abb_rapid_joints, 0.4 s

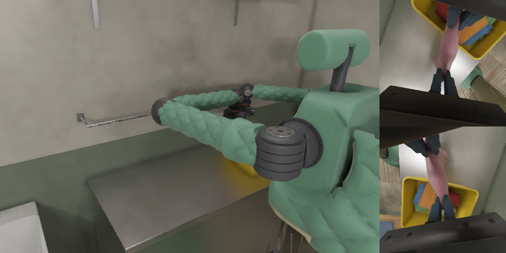R joints 69 65 -71 113 82 -89 -58, 727 -372 287, 3 7 -100, 97 24 5, 8. L joints 87 4 -94 93 82 -83 13, 702 -269 285, 6 -6 -100, -97 -24 -4, 8. Torso joints 920. Base. Camera -270 882 948, 70 -60 -40, -64 -77 3
T_ROB_R: MoveAbsJ [68.7,64.7,-70.7,112.9,82.0,-88.7,-57.8], vmax, fine, tool0;
T_ROB_R: g_MoveTo 7.6;
T_ROB_L: MoveAbsJ [87.2,4.4,-93.6,93.0,82.5,-82.6,13.0], vmax, fine, tool0;
T_ROB_L: g_MoveTo 8.2;
Set_torso [920.1];
Set_base [0.0,0.0,0.0];

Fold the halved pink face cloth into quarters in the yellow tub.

T_ROB_R: MoveAbsJ [66.5,70.6,-68.9,113.8,80.4,-85.0,-46.9], vmax, fine, tool0;
T_ROB_R: g_MoveTo 4.7;
T_ROB_L: MoveAbsJ [87.3,-1.3,-93.7,85.3,81.5,-81.2,-4.5], vmax, fine, tool0;
T_ROB_L: g_MoveTo 4.3;
Set_torso [921.8];
